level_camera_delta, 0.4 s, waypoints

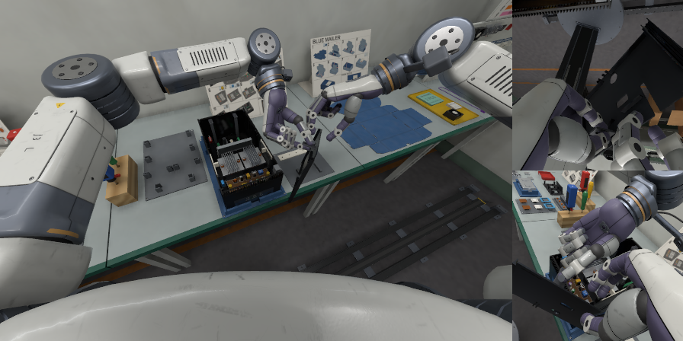R 157 284 317, -25 92 -30, -89 -10 44, 27, tips 15 26 124, 24 68 125, 7 68 125, -10 40 66, -21 39 59. L 114 285 278, 70 12 -70, 40 -88 25, 0, tips 16 -40 123, 18 -53 125, 6 -45 63, -10 -43 56, -22 -42 51. Base. Head 0 54. Camera 612, 0 81 58, 100 0 0

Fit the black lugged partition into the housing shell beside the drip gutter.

R497511496500500500500t500500500i500500500m500500500r500500500l500500500 L500500500t502488496i501515494m500500500r500500500l500500500 B500500500 E500500
